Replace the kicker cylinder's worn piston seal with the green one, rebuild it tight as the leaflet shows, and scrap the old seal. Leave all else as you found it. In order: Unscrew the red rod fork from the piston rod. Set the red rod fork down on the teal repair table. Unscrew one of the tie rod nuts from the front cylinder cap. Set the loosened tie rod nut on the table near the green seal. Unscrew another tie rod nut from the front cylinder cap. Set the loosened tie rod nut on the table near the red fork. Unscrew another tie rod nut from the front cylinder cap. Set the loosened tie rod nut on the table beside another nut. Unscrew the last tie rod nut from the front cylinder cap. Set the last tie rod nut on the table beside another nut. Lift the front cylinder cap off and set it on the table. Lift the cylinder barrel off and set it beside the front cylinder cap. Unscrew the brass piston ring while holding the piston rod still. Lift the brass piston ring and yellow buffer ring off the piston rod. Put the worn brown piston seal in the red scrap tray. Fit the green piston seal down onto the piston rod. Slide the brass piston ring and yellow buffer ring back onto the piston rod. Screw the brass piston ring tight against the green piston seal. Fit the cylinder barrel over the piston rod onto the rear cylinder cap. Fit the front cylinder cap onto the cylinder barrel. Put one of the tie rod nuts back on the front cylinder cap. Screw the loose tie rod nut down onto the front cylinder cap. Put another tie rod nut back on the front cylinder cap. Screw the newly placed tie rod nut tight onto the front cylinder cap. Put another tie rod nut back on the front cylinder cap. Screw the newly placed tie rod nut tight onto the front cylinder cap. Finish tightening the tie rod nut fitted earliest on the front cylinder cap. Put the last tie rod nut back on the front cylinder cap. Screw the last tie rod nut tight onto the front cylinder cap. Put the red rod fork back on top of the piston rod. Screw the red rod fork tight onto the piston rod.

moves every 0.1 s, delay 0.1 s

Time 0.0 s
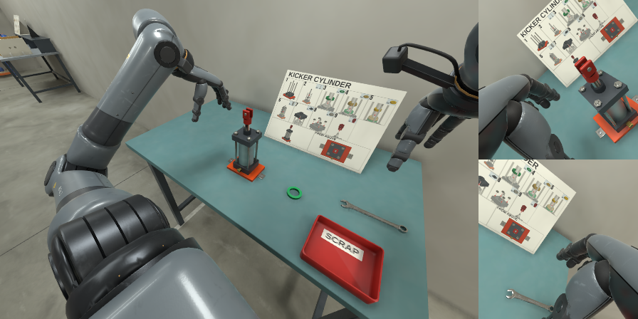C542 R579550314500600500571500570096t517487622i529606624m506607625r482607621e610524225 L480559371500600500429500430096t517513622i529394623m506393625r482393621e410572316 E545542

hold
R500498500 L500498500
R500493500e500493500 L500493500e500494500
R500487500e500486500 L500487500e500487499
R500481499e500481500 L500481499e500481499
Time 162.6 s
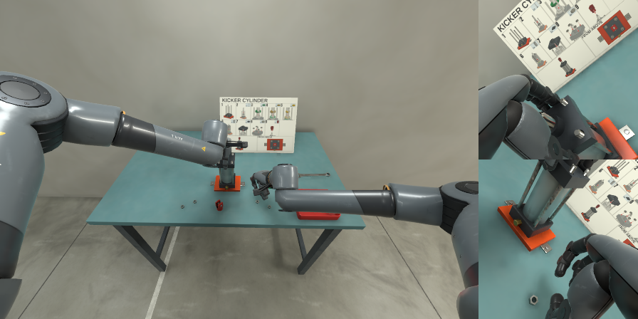C542 R522642359499600500467500594012t517527607i526566609m506543574r487540567e605566291 L488617383500600500499500400067t517492624i528408627m506410624r487460562e424528305 E500542

L500499500i500503500r500500497
L500495500
L500490501r500499497
L500485501
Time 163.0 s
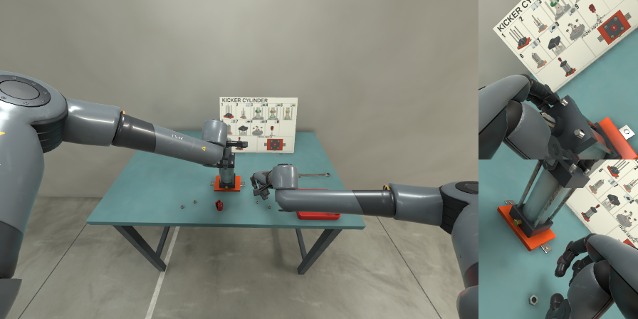C542 R522642359499600500467500594012t517527607i526566609m506543574r487540567e605566291 L488616382500600500499500400067t517492624i528408626m506410624r487460559e424527305 E500542

L500482500
L500477501r500499499
L500472501e499484494
L500469501e500482493
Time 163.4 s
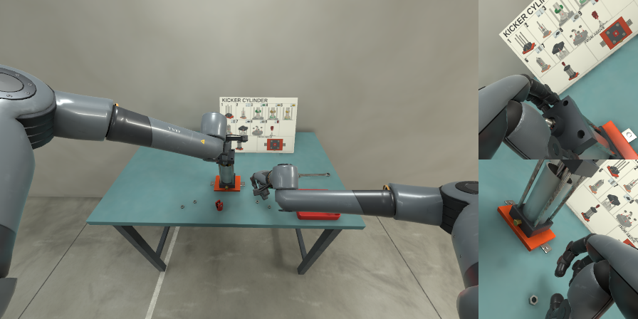C542 R522642359499600500467500594012t517527607i526566609m506543574r487540567e605566291 L488608382500600500499500400067t517492624i528408626m506410624r487458557e423523303 E500542

L500471500
L501475499
L501481499
L500490500
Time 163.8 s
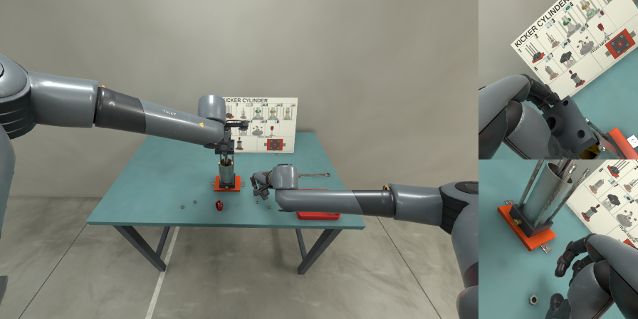C542 R522642359499600500467500594012t517527607i526566609m506543574r487540567e605566291 L488597382500600500499500400067t517492624i528408626m506409624r487458557e422518300 E500542

hold
hold
hold
hold
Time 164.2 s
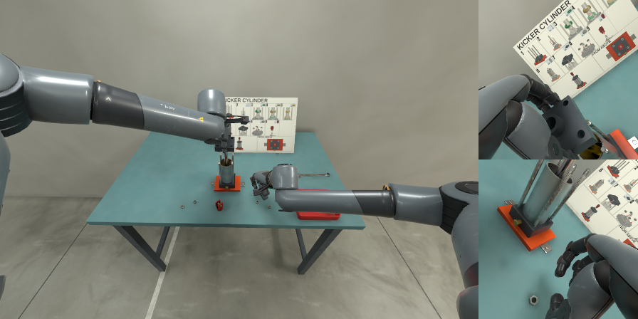C542 R522642359499600500467500594012t517527607i526566609m506543574r487540567e605566291 L488596383500600500499500400067t517492624i528408626m506409624r487458557e422518300 E500542

hold
L500499498
hold
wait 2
L492497500
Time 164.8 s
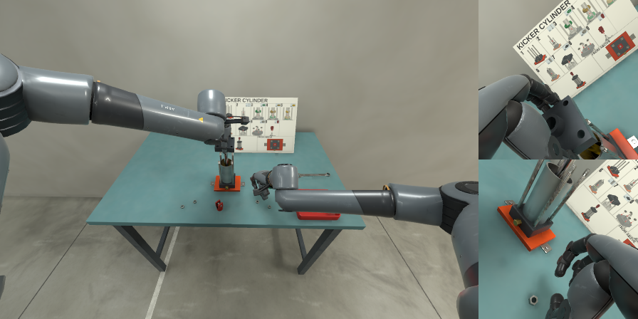C542 R522642359499600500467500594012t517527607i526566609m506543574r487540567e605566291 L488596382500600500499500400067t517492624i528408626m506409624r487458557e422518300 E500542

L482496500
L471497499
L462499497e476497486
L455507492500502500500e470500482
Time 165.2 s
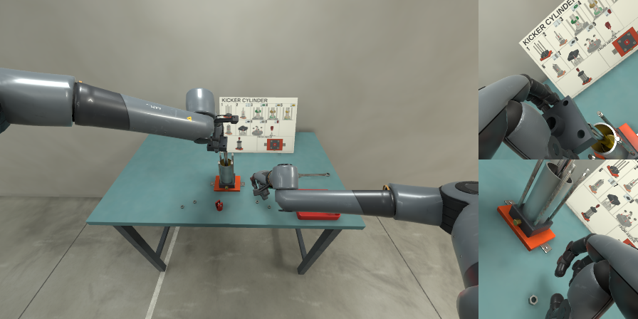C542 R522642359499600500467500594012t517527607i526566609m506543574r487540567e605566291 L477595382500600500499500400067t517492624i528408626m506409624r487458557e414517296 E500542

L452516487500505500500e466505479
L453527482499506500500e465511478
L457532479499507500500t500478498i501504501r500499500e467514478
L459536477499507500500e470515478
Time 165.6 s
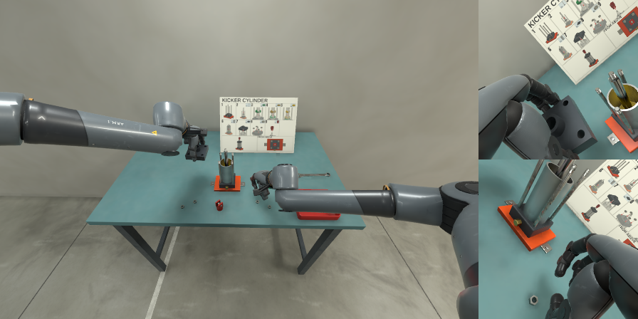C542 R522642359499600500467500594012t517527607i526566609m506543574r487540567e606566291 L457606375499600500490500400067t517492624i528408626m506409624r486458557e400521287 E500542

L460536477500507500500e473516478
L460536477500508499500e472522476
L460536477500508499500e474523475
L458537477500507500500
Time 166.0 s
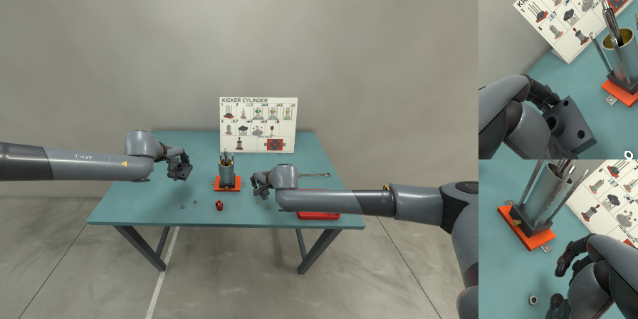C542 R522642359499600500467500594012t517527607i526566609m506543574r487540567e605566291 L439622366500600500479500402067t516492624i528408627m506409624r486457557e388530277 E500542

L459536478500507500500
L460535478499507500500
L463534479499507500500
L469532483500506500500
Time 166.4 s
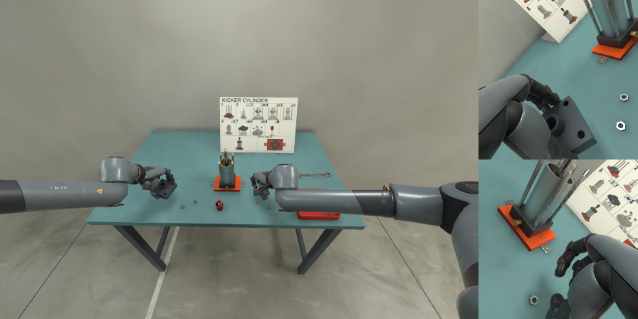C542 R522642359499600500467500594012t517527607i526566609m506543574r487540567e605566291 L422637357499600500468500405067t516492624i528408627m506409624r486457557e382536269 E500542

L477529487500504500500
L487523492
L496517497
L501509500
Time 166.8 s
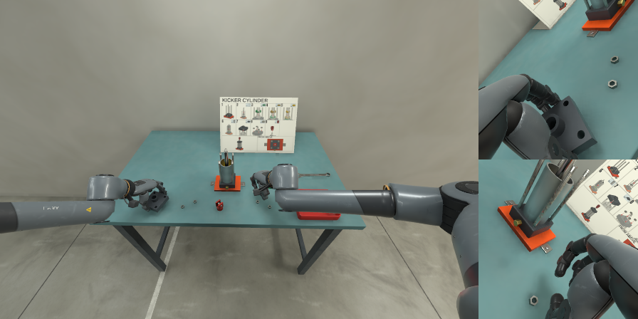C542 R523642359499600500467500594012t517527607i526566609m506543574r487540567e606566291 L415648353499600500465500406067t516492624i528408627m506409624r486457557e380543267 E500542

hold
hold
hold
L499503499
L500507499
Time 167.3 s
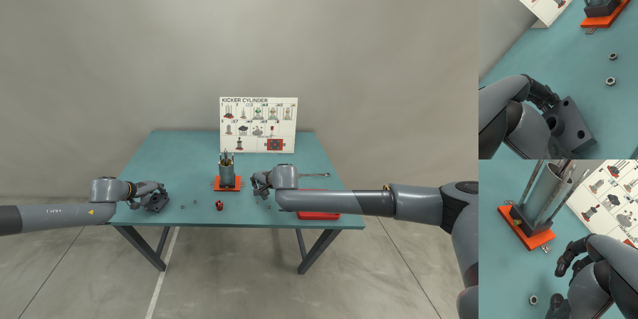C542 R522642359499600500467500594012t517527607i526566609m506543574r487540567e605566291 L415649353499600500465500406067t516492624i528408627m506409624r486457557e380545267 E500542

L500508500
L500505500
L501502500
hold
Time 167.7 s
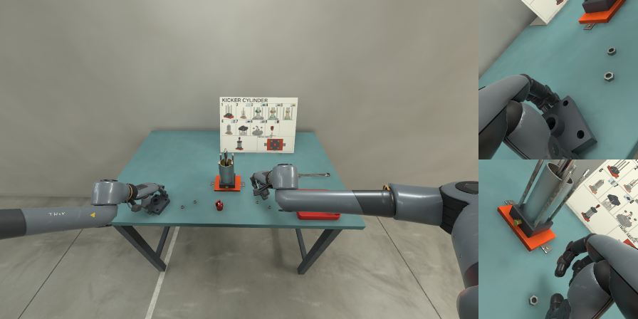C542 R522642359499600500467500594012t517527607i526566609m506543574r487540567e605566291 L415652353499600500465500406067t516492624i528408627m506409624r486457557e380547267 E500542

hold
hold
hold
L500500499500501500500t501483499i500503500m500512499
Lt500494500i500501500m500504500
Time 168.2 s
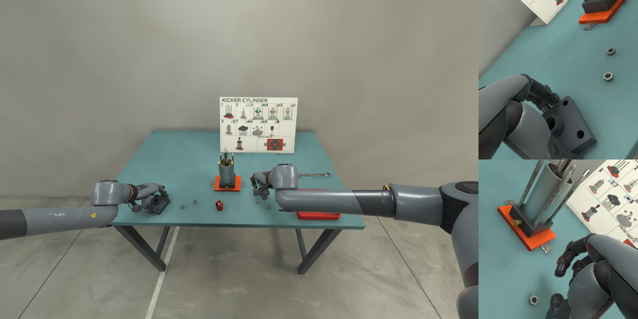C542 R522642359499600500467500594012t517527607i526566609m506543574r487540567e605566291 L415652353500600500465500406067t516492624i528408627m506409625r486457557e380547267 E500542

Lt500501500i500499500m500499500
Lt500501500m500499500
Lt500502500i500498500m500499500
L500500500t500502500i500498500m500498500
Lt500508500i501495499m500493500r500501501
Lt500513499i501493498m500491500r500501505
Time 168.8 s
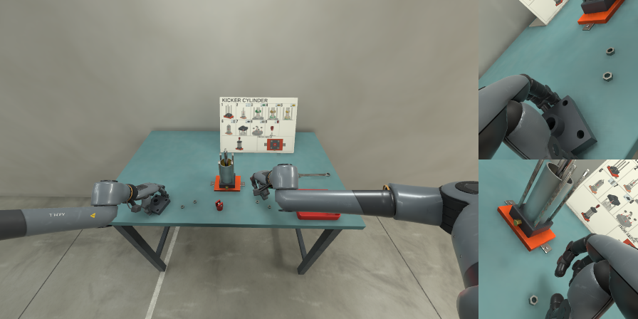C542 R522642359499600500467500594012t517527607i526566609m506543574r487540567e605566291 L415652353500600500464500407076t516497624i528404626m506405625r486457557e380547267 E500542

Li501492498
Li501493498m500497500r500501505
Lr500501505
Li500501500r500501504
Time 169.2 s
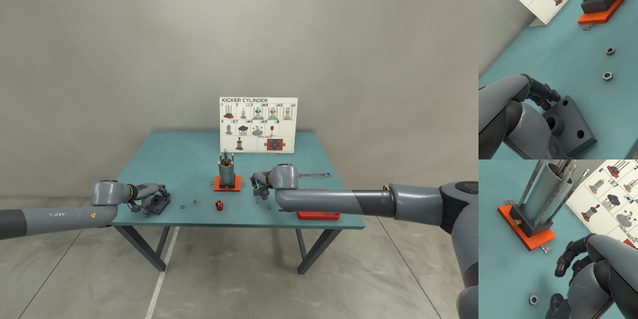C542 R522642359499600500467500594012t517527607i526566609m506543574r487540567e605566291 L415652353500600500464500407095t516507623i529395624m506398625r487459563e380547267 E500542

Lt501501500r500501503
L500499500i500503501
L500498500
L500496500
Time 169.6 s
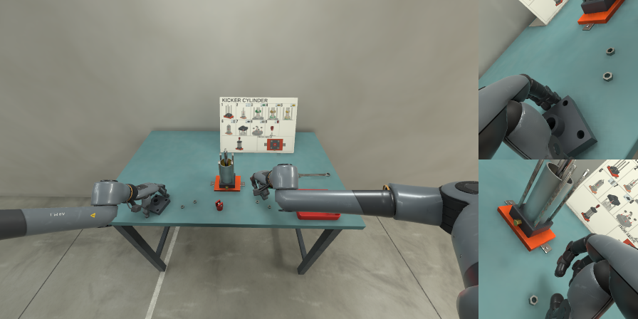C542 R522642359499600500467500594012t517527607i526566609m506543574r487540567e605566291 L415652353499600500464500407093t517508623i528400625m506398625r487460566e380547267 E500542

L500493500
L500484500
L500476500
L500469500
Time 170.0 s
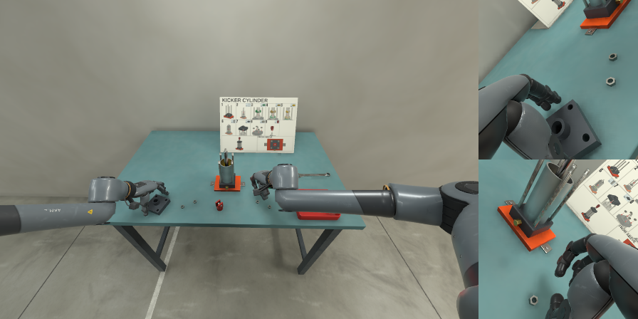C542 R522642359499600500467500594012t517527607i526566609m506543574r487540567e605566291 L415645353500600500464500407093t517508623i529399625m506398625r487460566e380541266 E500542

L500467500500499500500
L500472500
L501481500500500500500e500488493
L500491500e499497495
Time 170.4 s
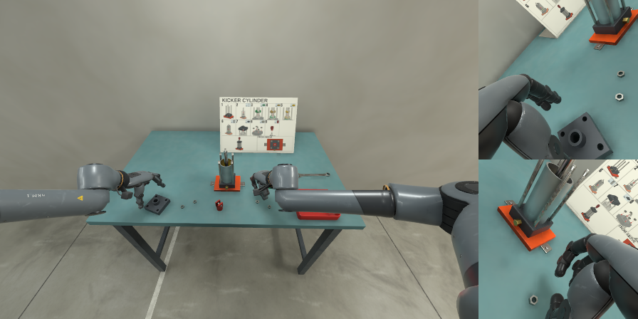C542 R522642359499600500467500594012t517527607i526566609m506543574r487540567e605566291 L415634353500600501465501406093t517508623i529399625m506398625r487460566e381532264 E500542

hold
hold
hold
hold
hold
